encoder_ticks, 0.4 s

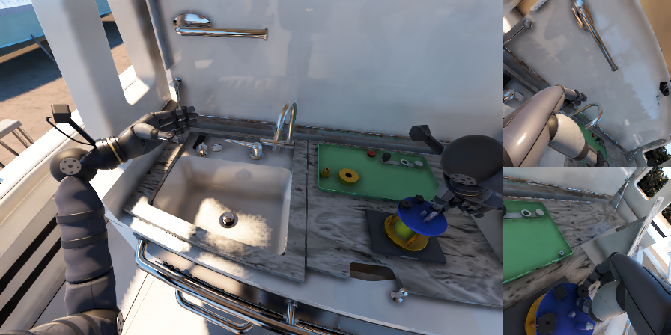R joints 105 67 -110 122 59 -101 120, 463 -375 118, 0 -1 -100, 41 -91 1, 7, tips 15 31 124, 15 62 125, 7 45 63, -10 43 56, -22 42 51. L joints 15 14 21 118 80 -70 55, 518 204 257, 14 -99 7, -99 -13 7, 96, tips 15 12 123, 21 -106 124, 4 -106 125, -13 -107 122, -28 -104 102. Torso joints 731. Base. Camera 129 10 543, 69 9 -72, 12 -99 0
3237,2810,792,3440,2720,903,3409,7,15,31,124,15,62,125,7,45,63,-10,43,56,-22,42,51,2215,2207,2288,3386,2956,1249,2678,96,15,12,123,21,-106,124,4,-106,125,-13,-107,122,-28,-104,102,731,0,0,2048

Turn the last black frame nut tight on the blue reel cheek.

3243,2941,803,3497,2646,1120,3047,11,14,29,124,15,65,125,7,45,63,-10,44,55,-21,41,51,2215,2207,2288,3388,2955,1249,2678,96,15,12,123,21,-106,124,4,-106,125,-13,-107,122,-28,-104,102,730,0,0,2048
